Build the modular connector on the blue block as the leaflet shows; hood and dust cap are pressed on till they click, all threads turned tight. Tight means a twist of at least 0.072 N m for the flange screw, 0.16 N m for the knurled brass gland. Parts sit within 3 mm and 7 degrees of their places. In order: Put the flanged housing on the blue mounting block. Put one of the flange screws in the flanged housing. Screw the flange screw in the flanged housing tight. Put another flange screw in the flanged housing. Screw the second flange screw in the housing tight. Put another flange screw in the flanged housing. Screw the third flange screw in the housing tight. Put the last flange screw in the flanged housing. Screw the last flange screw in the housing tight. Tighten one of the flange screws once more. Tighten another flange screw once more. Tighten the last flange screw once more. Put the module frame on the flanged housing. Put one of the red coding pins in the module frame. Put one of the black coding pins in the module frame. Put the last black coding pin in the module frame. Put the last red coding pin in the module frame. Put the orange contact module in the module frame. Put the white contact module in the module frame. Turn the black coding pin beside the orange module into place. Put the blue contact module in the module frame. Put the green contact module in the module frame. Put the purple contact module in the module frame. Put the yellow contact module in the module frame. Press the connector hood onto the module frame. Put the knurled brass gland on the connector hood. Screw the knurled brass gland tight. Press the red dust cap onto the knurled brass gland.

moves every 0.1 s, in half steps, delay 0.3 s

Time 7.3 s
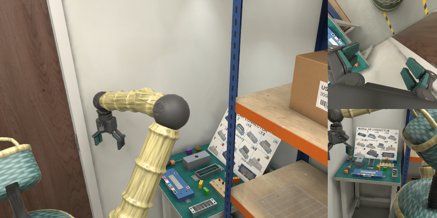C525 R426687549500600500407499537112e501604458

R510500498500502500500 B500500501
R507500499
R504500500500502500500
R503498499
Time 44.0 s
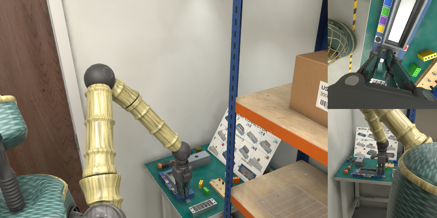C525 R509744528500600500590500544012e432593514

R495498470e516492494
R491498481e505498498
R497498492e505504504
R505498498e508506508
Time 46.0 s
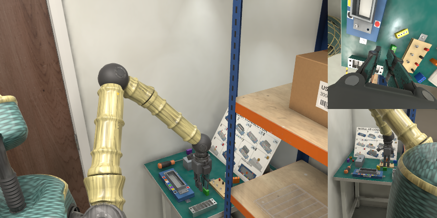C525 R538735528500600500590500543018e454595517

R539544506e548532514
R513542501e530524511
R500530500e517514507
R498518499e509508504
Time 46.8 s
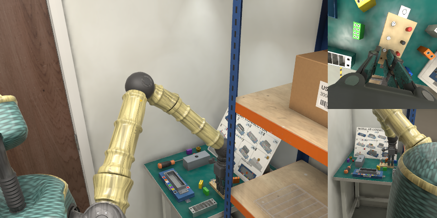C525 R558746531500600500590500543018e471605522

hold
R497500501500500500482
hold
hold
hold
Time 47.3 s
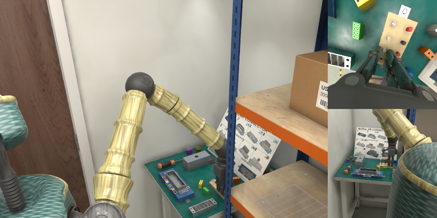C525 R558746531500600500590500543018e471605522

hold
hold
R498482499
R494464500
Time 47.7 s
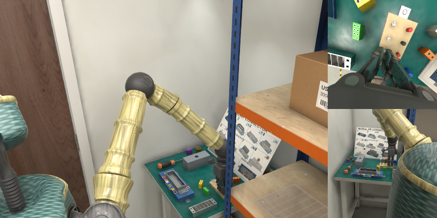C525 R558746532500600500590500543008e471605522

R471454496
R443454496
R419462496
R405470494e413470485
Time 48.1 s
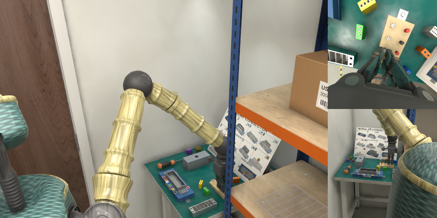C525 R556740531500600500590500543008e466601520

R400474495e407472483
R400476495e411474480
R400480495e412476478
R407490493e420484479
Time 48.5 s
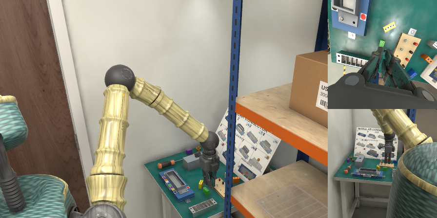C525 R536733530501600501590499543008e448594516

R432514495e456498492
R464538498e494510508
R488544502e516512513
R498532499e519510512
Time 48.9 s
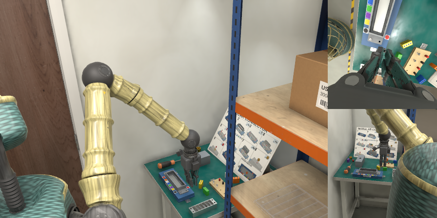C525 R517731529501600500590499543008e432590512

R498514499e512506507
R498504499e506502502
R500502500e502502501
Re502500501
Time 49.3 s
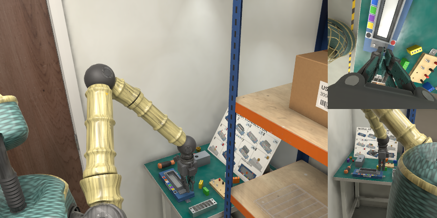C525 R516739529500600500590500543008e434593514

hold
hold
hold
R500504500
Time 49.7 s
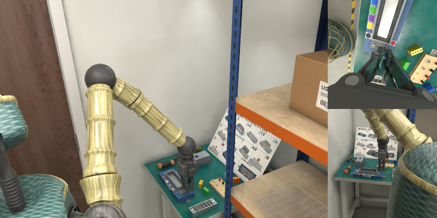C525 R516739529500600500590500543008e435593515

R501510498502500501500
R501512498
R500510500
R497510501
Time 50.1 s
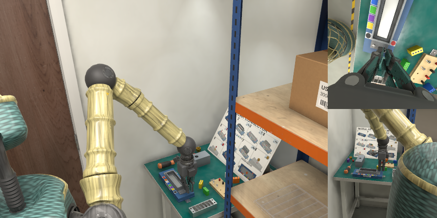C525 R516740529500600501590500543008e436593515

R497510501
R500510500
R501510498
hold
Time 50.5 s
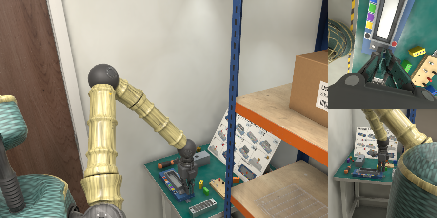C525 R516743529500600501590500543008e438594516

hold
R500500500500500500510
R500500500498500499504
hold
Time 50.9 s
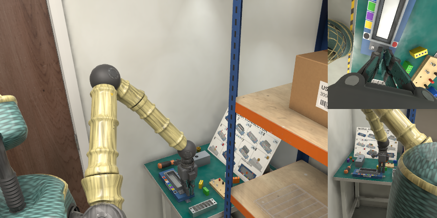C525 R516744529500600501590500543008e439594516

R498502499
hold
R500502500
hold
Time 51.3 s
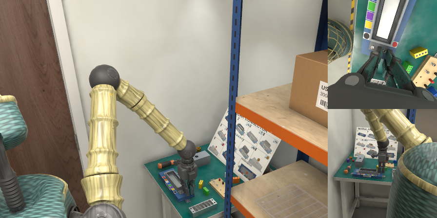C525 R516744529500600500590500543012e438594516

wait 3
R502500510
R501498518
R492498509e482506501
R484498497e483498495
R491498481e499490493
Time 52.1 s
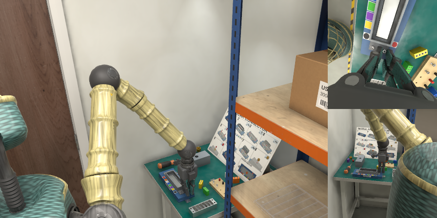C525 R516744530500600500590500543013e438595517

R505498472e516488494
R514498478e520496498
R516498498
R507498520
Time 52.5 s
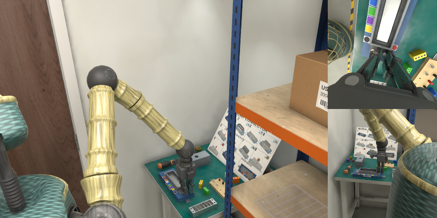C525 R515744529501600501590499543013e438594516

R492500529
R485500520
R482500501
R491500479
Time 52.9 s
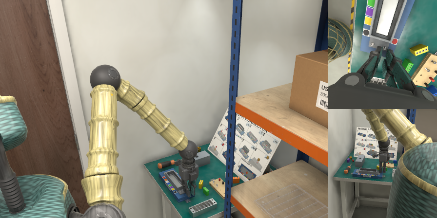C525 R517743529500600500590500543013e439595516

R506498470
R513498479
R515498500
R507498520
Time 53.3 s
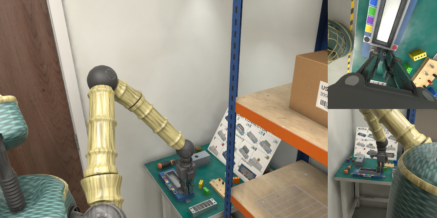C525 R515744530501600501590499543013e437594516

R493500527e480514511
R486502518e476508505
R483500499e484496496
R491500479e501490492
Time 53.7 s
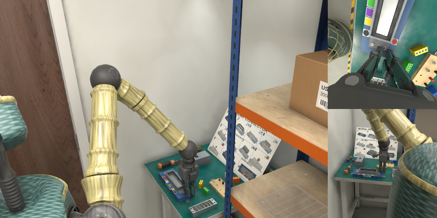C525 R516743530500600500590500544013e438595517

R505498472e517490492
R513500479e520498498
R516500498e515506506
R507500518e498510510
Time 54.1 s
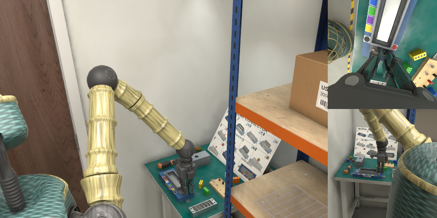C525 R515744529501600501590499543013e438594516

R493500527e483512508
R485500520
R482500501
R491500481
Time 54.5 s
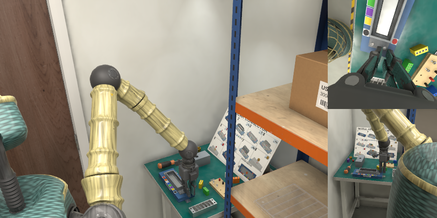C525 R517743529500600500590500543013e439595516

R504500471
R513500479
R516500498
R507500518
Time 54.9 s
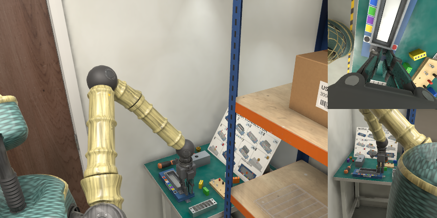C525 R515743529501600501590499543013e438594516

R493500527
R485500520
R482500501
R491500481e498494495
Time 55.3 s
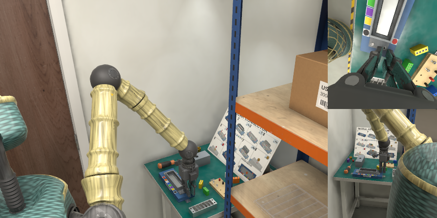C525 R517743529500600500590500543013e439594516

R505498472e513492495
R513500479e520498500
R516500498e515506506
R507500518
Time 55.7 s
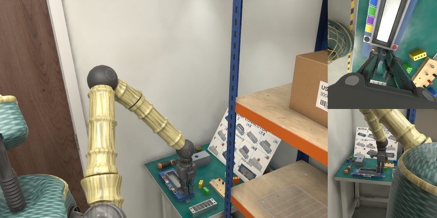C525 R515743529501600501590499543013e437594516

R493500527
R485500520
R482500501
R491500481
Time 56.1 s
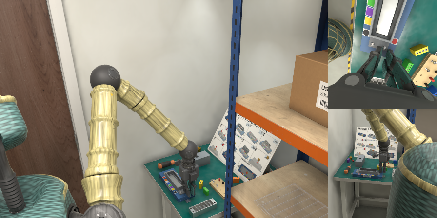C525 R516743529500600500590500544013e438595517

R502498470
R503500473
hold
hold
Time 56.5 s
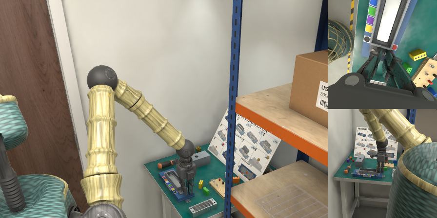C525 R515744530501600501590499543013e436594516

hold
R504500502
R514500508
R507498520
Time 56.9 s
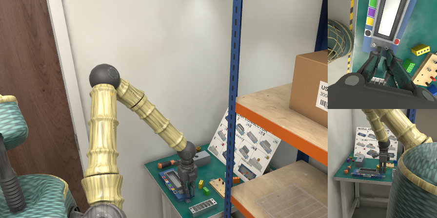C525 R516744527501600501591499542013e438593515

R493500527
R485500520e477508503
R482500501e480498496
R491500479e499490493
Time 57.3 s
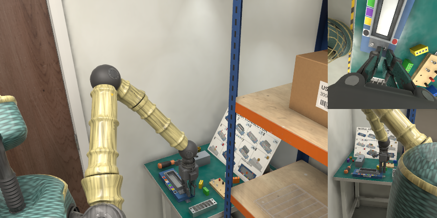C525 R517743529500600500590500543013e439594516

R506498470e518488493
R513498479e522496499
R515498500e515506506
R507500520e499512508
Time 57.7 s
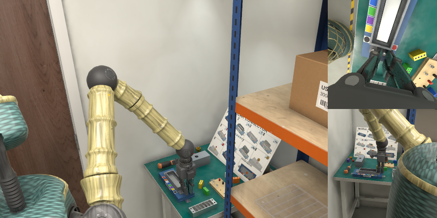C525 R515744529501600501590499543013e438594516

R493502527e484512506
R486500518e480504502
R482500501e484494496
R491500481e501490492
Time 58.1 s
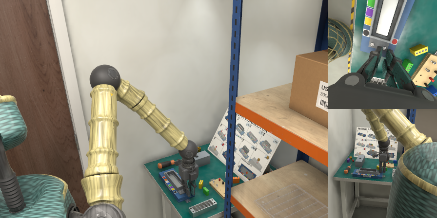C525 R517743529500600500590500543013e439595517

R506498470e517490492
R513500479e520496498
R516498498e516504504
R507498518e499510508
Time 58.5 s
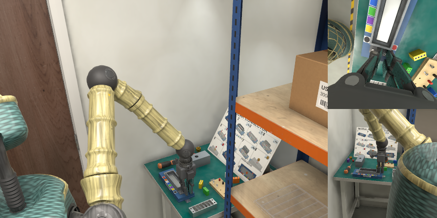C525 R515744530501600501590499543013e436595516

R493500527e483512508
R485500520e480504502
R482500501e484496496
R491500479e501490492
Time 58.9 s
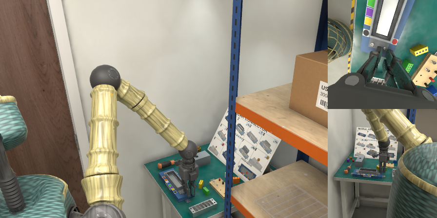C525 R516744529500600500590500544013e437595517

R506498470e517490492
R513498479e520496498
R516498498e516504504
R507498520e501510509
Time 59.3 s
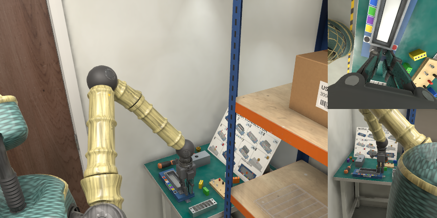C525 R515744529501600501590499543013e437594516

R493500527e483512508
R485500520
R482500501
R491500479
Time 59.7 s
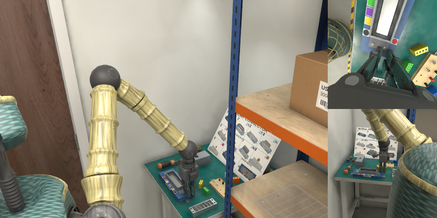C525 R516743529500600500590500544013e437595517

R506498470
R513498479
R516498498
R507500520
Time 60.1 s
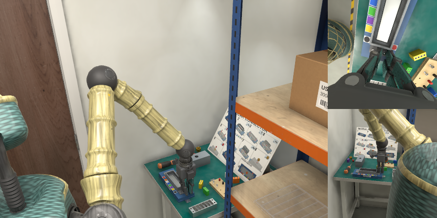C525 R515744529501600501590499543013e438594516

R493502527
R480500517
R475500498
R486498477e495490491
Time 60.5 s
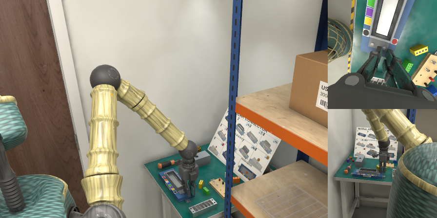C525 R517743528500600500590500543013e439595516

R497498466e509490493
R495500470e510494496
hold
R497498492
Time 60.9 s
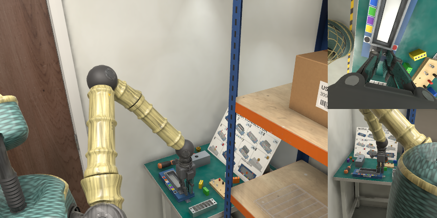C525 R515744530501600501590498543014e436594516

R505498498
R505498498
hold
hold
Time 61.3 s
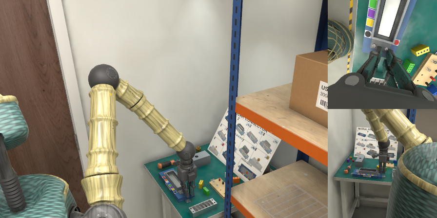C525 R516744527501600501591498542012e438594516

hold
R500484500500500500506
R505468504
R522462520
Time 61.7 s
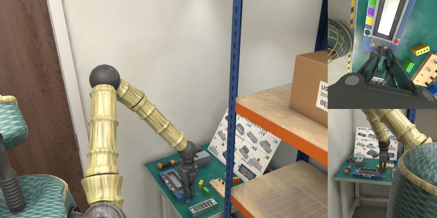C525 R516743527500600500590500543012e439594516

R541468537
R559482551
R571494558e538534529
R574496562e543538531
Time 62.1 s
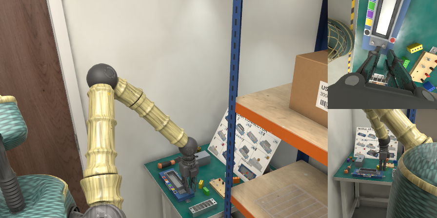C525 R520737530500600501590499543018e437593515

R572498561e546538530
R570504560e551540528
R567516557e552542526
R547532537e545540523
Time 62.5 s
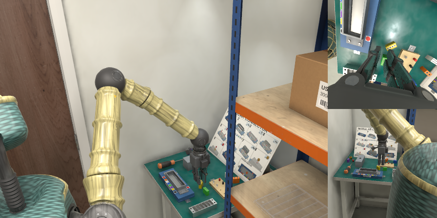C525 R535735543500600500590500543018e446601522

R523544518e532532518
R504538506e519522512
R498526499e510514507
R498516499
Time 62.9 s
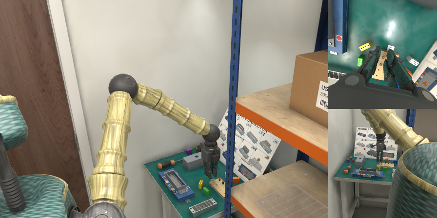C525 R547741553500600500590500543018e456610527

hold
R498500499
hold
hold
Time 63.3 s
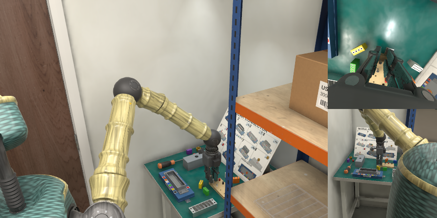C525 R548746554500600500590500543018e457612528

hold
R500500500500500500482
hold
hold
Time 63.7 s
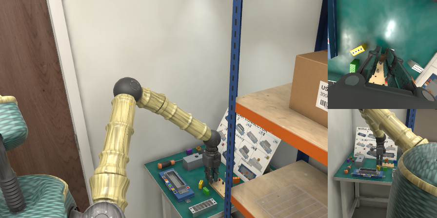C525 R548746554500600500590500543018e457612528

hold
hold
hold
R498482499
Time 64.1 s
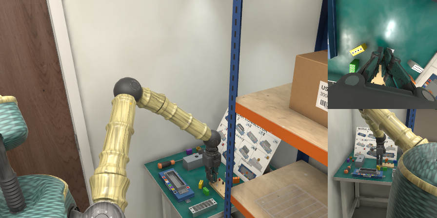C525 R548746554500600500590500543008e457612528

R497462501
R487444505
R470440509
R445452522e437480491
R423472533e424492496
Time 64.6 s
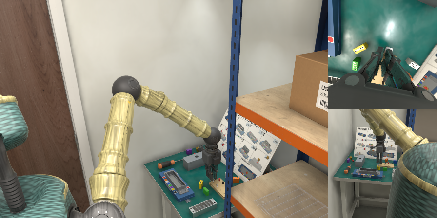C525 R547739554500600501590500543008e454608526

R410486538e421496497
R408490537e422498493
R411490536e425500492
R410490538e426502490
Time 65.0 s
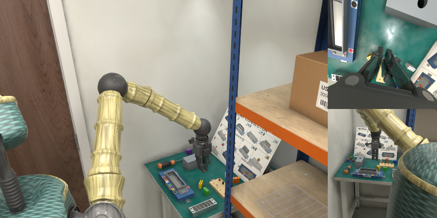C525 R531732561501600500590499543008e439605524

R409488540e429502489
R410490538e429504488
R411496536e434508487
R416508534e456500486
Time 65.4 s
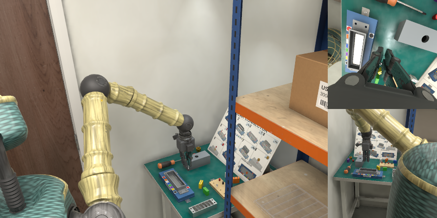C525 R512730569501600500590499543008e422606522

R443526526e492492492
R473540512e513500505
R491542505e515508511
R496534500e509512510
